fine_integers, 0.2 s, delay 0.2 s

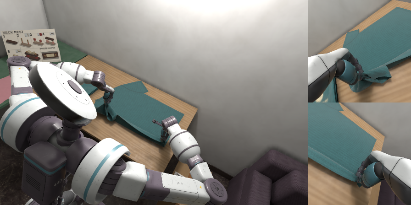R 604 -255 858, -30 0 -96, 96 2 -30, 0, tips 22 54 151, 30 68 154, 6 66 153. L 597 237 931, -28 0 -96, -96 -1 28, 0, tips 22 -54 151, 31 -69 155, 6 -64 152. Base. Camera -182 -416 2027, 65 24 -72, 48 -86 15
60362,-25503,85836,-20416,-20790,3130,0,2178,5382,15070,3012,6781,15425,555,6553,15267,59712,23719,93053,20767,-20560,-2980,0,2202,-5366,15134,3098,-6866,15481,575,-6374,15161,0,0,0

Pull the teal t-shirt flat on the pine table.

62540,-25423,85877,-20036,-20411,3821,0,2456,7343,14257,2906,5063,14688,627,6024,15003,64836,23765,92868,20434,-20219,-3574,0,2449,-7543,14143,2897,-5011,14699,626,-6147,15081,-7,-3,1
